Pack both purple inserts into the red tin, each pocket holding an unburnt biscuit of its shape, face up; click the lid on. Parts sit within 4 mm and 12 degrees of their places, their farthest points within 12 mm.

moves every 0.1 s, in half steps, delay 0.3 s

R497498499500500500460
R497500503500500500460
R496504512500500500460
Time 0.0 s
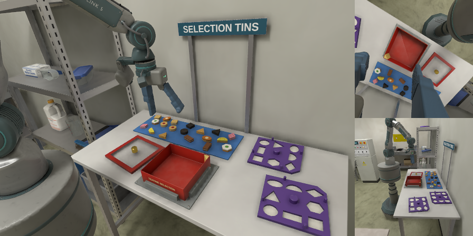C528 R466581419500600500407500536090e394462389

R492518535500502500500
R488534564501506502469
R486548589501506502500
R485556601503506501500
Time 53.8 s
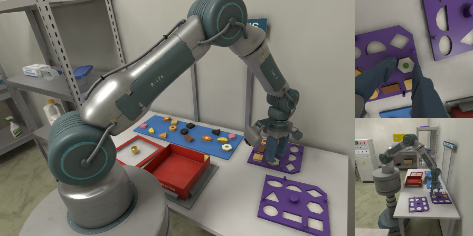C528 R570642418493600496414492450041e515508389

R428496564
R424496568
R421498569
R421498569500500500500
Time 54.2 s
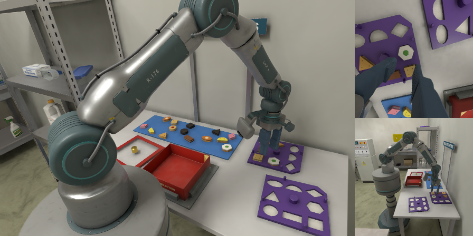C528 R565636422493600496413492451042e510504392

R420496571
R422496572
R423498570502502501500
R421498569
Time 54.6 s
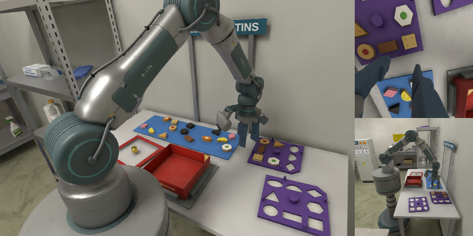C528 R546636439493600496413492451054e501501401

R421496570
R421496572
R421498570
R421498570500502500500
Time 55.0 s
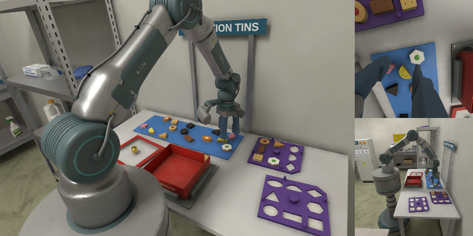C528 R532636453493600496413492452054e492501410

R421496570
R422496570
R422498571
R422498571
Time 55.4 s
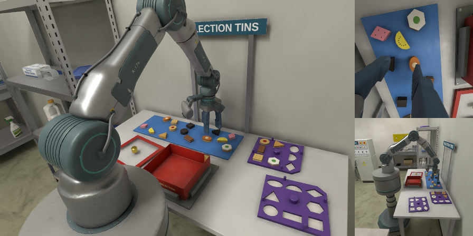C528 R515636469493600496413492452054e482502419

R420498570
R420498570
R423498569502502501500
R423498569
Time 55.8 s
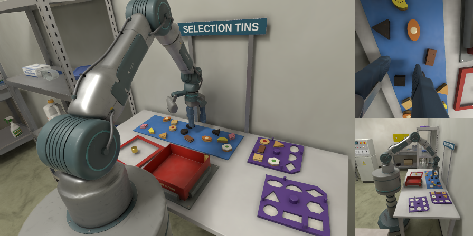C528 R497636487494600496412492453054e472506427

R423500569
R424504570
R427506567
R433506560
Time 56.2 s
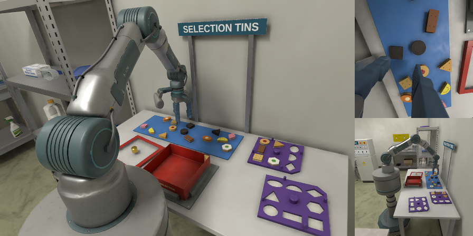C528 R480636502494600496412492453054e462512434

R445504549502502501500
R458502535
R474500521
R488500512
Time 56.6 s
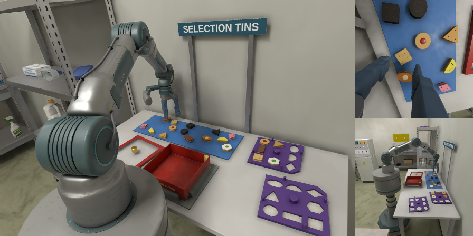C528 R464638517494600496412492453054e453522441

R496498503
hold
hold
hold
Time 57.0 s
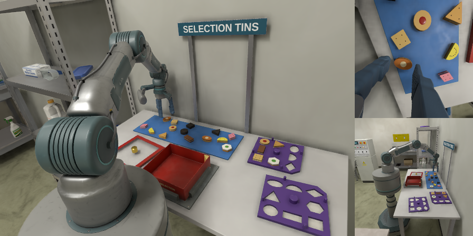C528 R458639523493600496411492454054e450528443

hold
hold
R502498496
R504498495
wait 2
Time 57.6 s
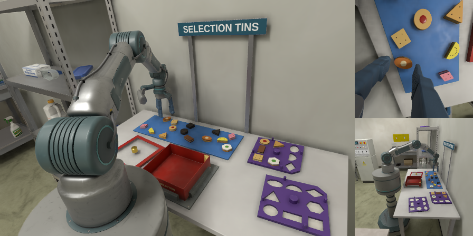C528 R458639523493600496411492454054e450528443

hold
R501504498500498500500
R499512497
R500522496500498500500
R500524496
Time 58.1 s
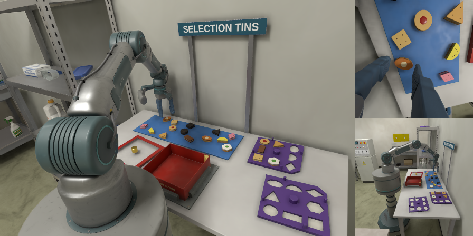C528 R458639523493600496411492454054e450528443

R502520496
R501512498
R501506498
hold
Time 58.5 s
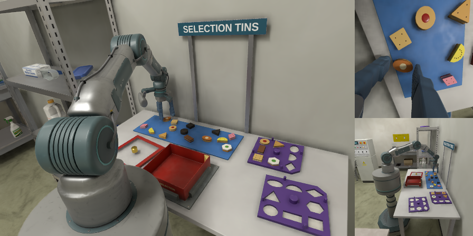C528 R458643523493600496412492453054e450531444

hold
R500496496500500500491
hold
hold
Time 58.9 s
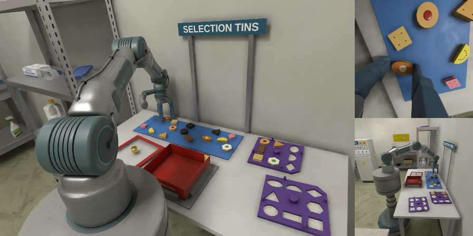C528 R458646523493600496412492453054e450532444

R501498498
hold
hold
R501490498
R502478496
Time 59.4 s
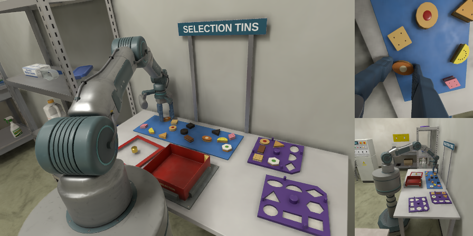C528 R458646523493600496412492453049e450532444

R508466493
R518460487500498500500
R541466471500494500500
R565480456499492502500
R582490446499492502500
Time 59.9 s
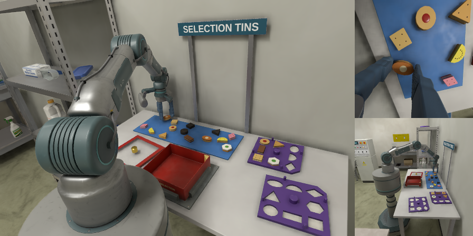C528 R459642523493600496412492453049e450529444

R588494443500490500500
R590496441500490500500
R589498439498490499500
R589498442498490499500
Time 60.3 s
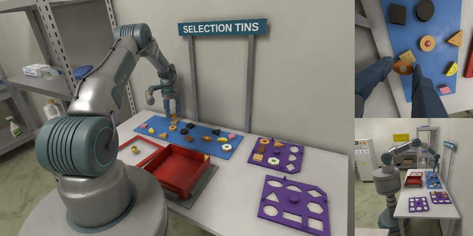C528 R469638516493600496414492449049e457521440

R589498443498490499500
R589496442501490498500
R590496441501490498500
R588496440500490500500
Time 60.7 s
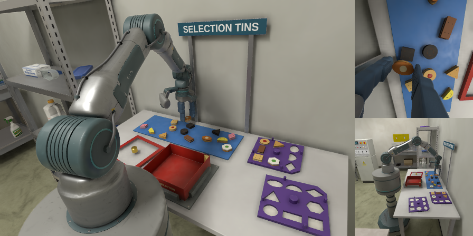C528 R490638502493600495419491442049e468516434

R589498442498490499500
R588498442498490499500
R589498441498490499500
R589496442501490498500
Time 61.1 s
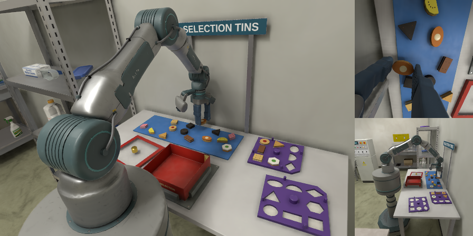C528 R510638490493600495424492436049e479513428

R588496442501490498500
R587496441499490499500
R586498442499492499500
R587498443499490499500
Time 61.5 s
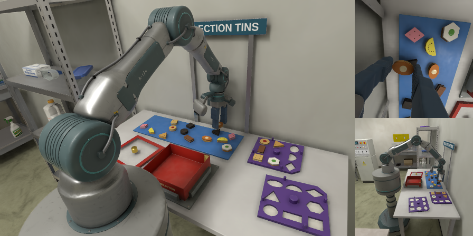C528 R530638477494600495429492430049e490513421

R587498443499490499500
R587496443501490499500
R588496442501492499500
R588498440498492501500
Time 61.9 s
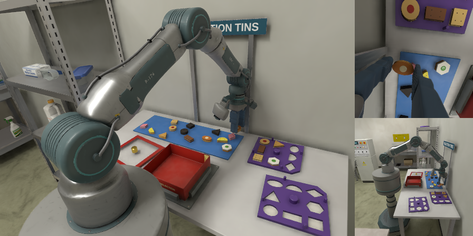C528 R549638465494600494434491425049e500515414

R587498442499490498500
R587496442500490497500
R585496443500490497500
R581498444499490498500
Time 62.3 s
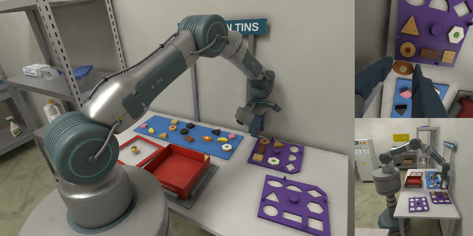C528 R568638452494600494440491421049e510520407

R575500451499490498500
R562502460
R546502467501496497500
R526504478501496497500
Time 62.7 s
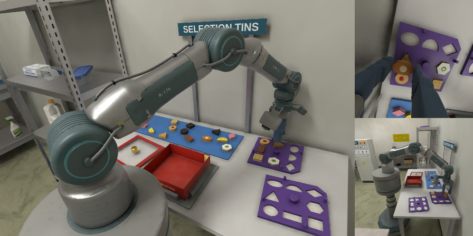C528 R587638440495600493446491416049e519529400

R513504487
R504504495
R499502498500500500500
R497500499
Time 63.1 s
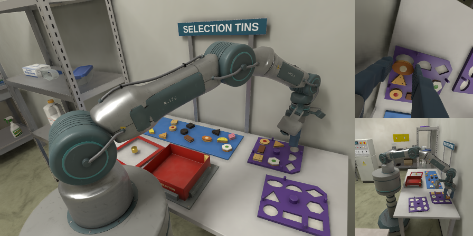C528 R598639433496600493450492414049e524537396

hold
hold
hold
hold
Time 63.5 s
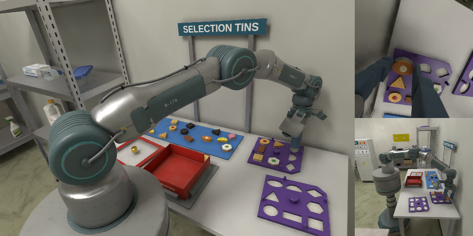C528 R599640433496600493450492414049e524539395

R494496499
R493496500
R493496500
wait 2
R499502498500498500500
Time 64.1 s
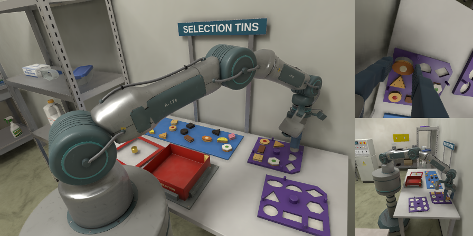C528 R599640433496600493450492414049e524538395

R501508497
R500514496500498500500
R500516496
R499516498502498499500
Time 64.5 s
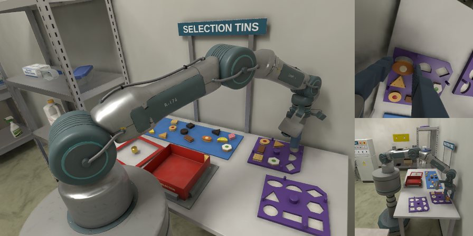C528 R599640433496600493450492414049e524539396

R497512499
R496506498
R496502498
hold
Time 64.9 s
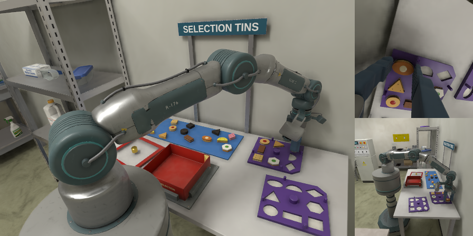C528 R600645432496600493451492413049e525542396

hold
hold
R497496499500500500510
R497496499500500500503
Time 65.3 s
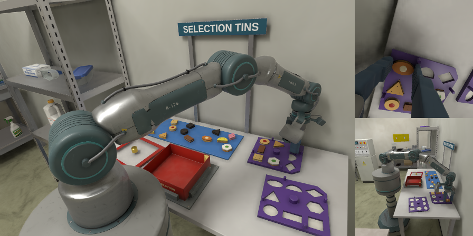C528 R599646432496600493452492413049e525543396

R497492499
R496482498
R495470499
R491458501
R474460506498498501500
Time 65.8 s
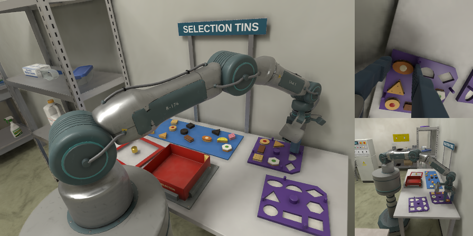C528 R600645433496600493452492413052e525543396

R449468516498494501500
R424480529498490501477
R405488536498488501500
R394496540498486501500
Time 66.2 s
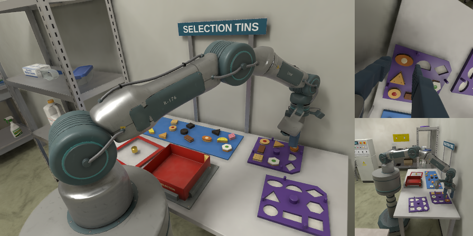C528 R596638434496600493453492412052e523536396

R392498540498486501500
R392496539498486501500
R392496538496486502500
R393496539497486503500
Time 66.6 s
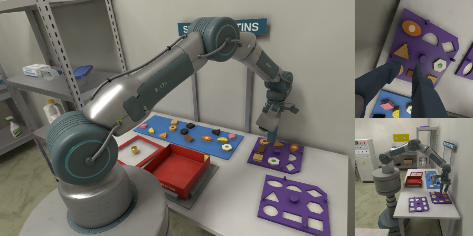C528 R576637442497600491461491408029e515521401

R393496540499488503500
R399498537498488501500
R406500534498488501500
R421506529499490503500
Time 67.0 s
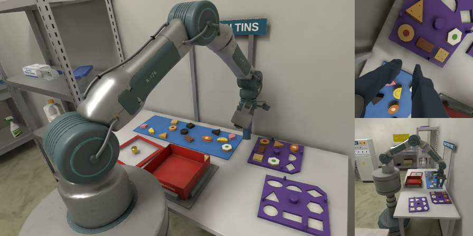C528 R553637451497599489471488405029e503511408

R442508521499494502500
R462508513499496502500
R479504506
R490500503
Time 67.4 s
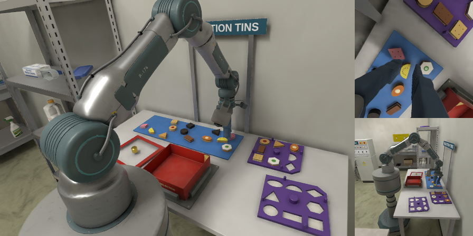C528 R536638457498599487478487403029e493507414

hold
hold
hold
hold
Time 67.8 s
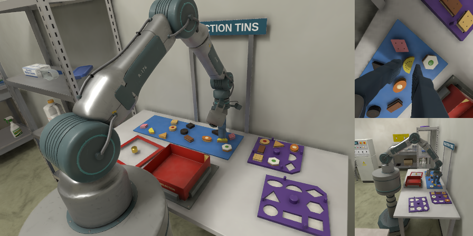C528 R531639460497599487480486403029e491507416

hold
R499498498
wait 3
R498504499
R498512499
R498520499
